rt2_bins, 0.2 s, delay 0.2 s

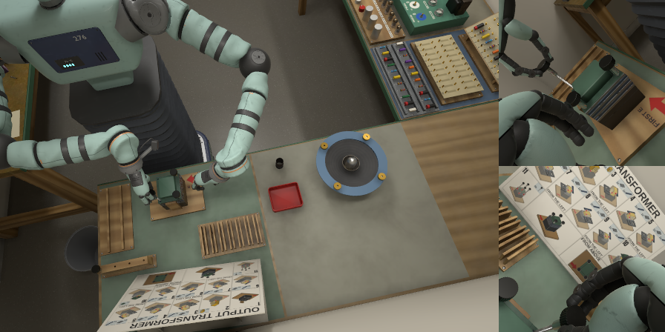R 430 89 191, -2 -1 -100, 100 0 -2, 17, tips 13 23 104, 20 53 105, 5 54 105. L 432 265 161, 0 0 -100, -1 100 0, 30, tips 13 -18 104, 20 -60 105, 5 -61 105. Base. Camera 780 392 1097, -38 1 -93, 20 98 -7

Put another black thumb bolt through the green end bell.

0 128 128 124 128 130 128 246 128 128 128 128 128 128 128 128 128 128 128 128 128 128 128 159 128 128 128 128 128 128 128 128 128 128 128 128
